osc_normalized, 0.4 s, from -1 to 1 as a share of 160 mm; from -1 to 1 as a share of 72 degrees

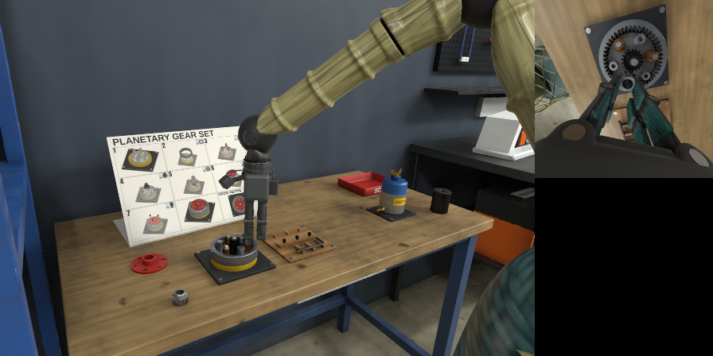R 715 -67 90, 0 1 -100, 83 -56 0, 22. Base. Camera 66 376 473, 77 -56 -31, -58 -81 3

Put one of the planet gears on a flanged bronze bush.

[0.005, 0.001, -0.023, 0.000, 0.000, 0.000, 1.00, 0.000, 0.000, 0.000]
